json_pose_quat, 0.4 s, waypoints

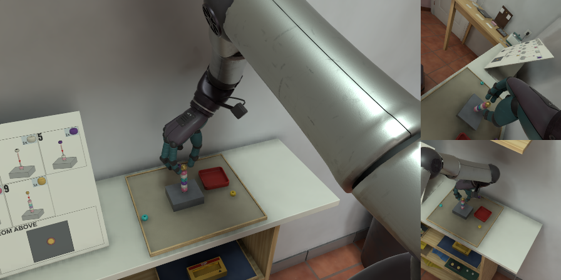R 619 -63 117, 0 0 -100, 5 100 0, 21, tips 15 29 124, 24 64 125, 7 65 125, -10 40 65, -22 39 59. Camera 70 244 630, 67 -47 -57, -56 -83 2
{"arm": {"position": [0.619, -0.063, 0.117], "rotation": [0.001, 0.025, 1.000, 0.002], "gripper": 0.021, "thumb": [0.015, 0.029, 0.124], "index": [0.024, 0.064, 0.125], "middle": [0.007, 0.065, 0.125], "ring": [-0.010, 0.040, 0.065], "little": [-0.022, 0.039, 0.059]}}

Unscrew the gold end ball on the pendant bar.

{"arm": {"position": [0.616, -0.063, 0.117], "rotation": [0.000, 0.495, 0.869, 0.002], "gripper": 0.022, "middle": [0.007, 0.066, 0.125], "ring": [-0.010, 0.040, 0.066], "little": [-0.021, 0.039, 0.059]}}
